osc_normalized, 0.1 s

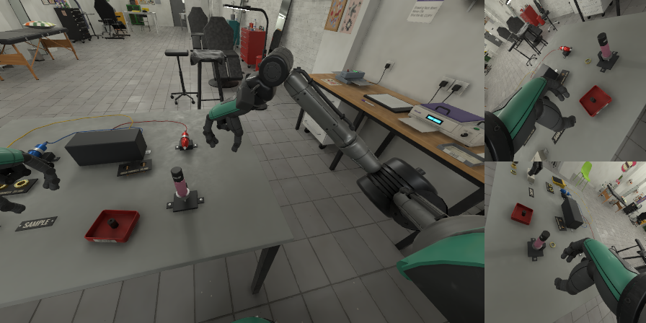R 503 -118 1022, 1 -1 -100, 67 74 0, 44, tips 15 17 124, 24 76 125, 6 76 125, -10 41 66, -22 39 60. L 478 281 994, -1 0 -100, -84 54 1, 42, tips 15 -18 125, 24 -75 126, 7 -76 125, -10 -40 66, -21 -40 59. Base. Head -20 34. Camera 143 -29 1292, 69 -28 -67, -33 -94 5

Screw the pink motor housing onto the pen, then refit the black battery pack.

done
